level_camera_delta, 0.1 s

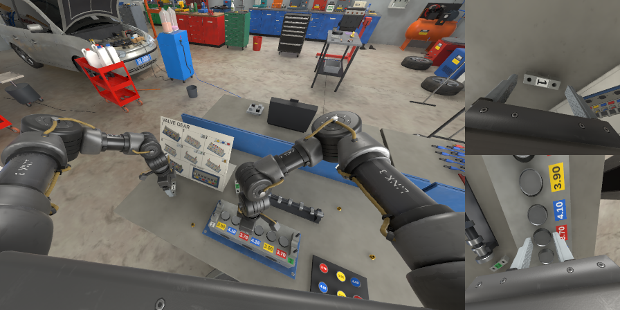R 62 636 199, 0 100 0, -35 0 -94, 42. L -312 698 408, 0 100 0, -19 0 98, 96. Base. Camera 738, 0 75 66, 100 0 0

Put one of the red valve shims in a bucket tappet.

R515489493500466500500 L500500500 B500500500
